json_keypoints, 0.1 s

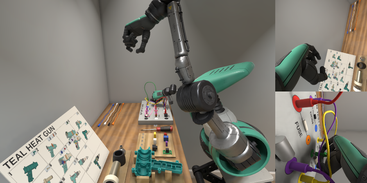R 393 -582 62, 17 -71 -69, 98 15 9, 1, tips 17 35 106, 18 57 108, 6 45 63, -10 43 56, -22 42 51. L 479 134 508, 34 20 -92, -72 68 -12, 13, tips 17 -27 107, 17 -66 107, 6 -44 75, -10 -40 66, -21 -39 59. Base. Camera 403 765 536, 10 -96 -27, -99 -9 -5
{"right": {"points": [372.8, -497.2, 144.2, 382.6, -583.6, 60.8, 403.6, -580.4, 62.7], "thumb": [16.7, 34.7, 106.0], "index": [18.4, 56.8, 107.9], "middle": [6.3, 45.2, 63.1], "ring": [-10.2, 43.0, 56.4], "little": [-22.0, 41.8, 51.2]}, "left": {"points": [438.6, 109.8, 618.0, 467.3, 145.1, 505.7, 490.9, 122.9, 509.5], "thumb": [17.4, -27.3, 106.7], "index": [17.3, -66.4, 107.4], "middle": [6.4, -43.5, 74.5], "ring": [-9.8, -40.0, 66.1], "little": [-21.3, -38.9, 59.4]}, "base": [0.0, 0.0, 0.000]}

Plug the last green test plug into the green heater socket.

{"right": {"points": [372.8, -497.3, 143.3, 383.1, -583.6, 59.9, 402.9, -580.6, 61.7], "thumb": [19.7, 55.7, 94.0], "index": [22.5, 37.8, 94.9], "middle": [6.3, 45.1, 64.3], "ring": [-10.2, 42.0, 57.4], "little": [-21.0, 40.8, 52.2]}, "left": {"points": [438.7, 109.8, 618.1, 467.4, 145.0, 505.9, 490.9, 122.9, 509.7], "thumb": [17.4, -26.9, 106.8], "index": [17.3, -66.8, 107.4], "middle": [5.6, -43.3, 74.8], "ring": [-9.8, -40.1, 65.7], "little": [-20.9, -39.1, 59.1]}}
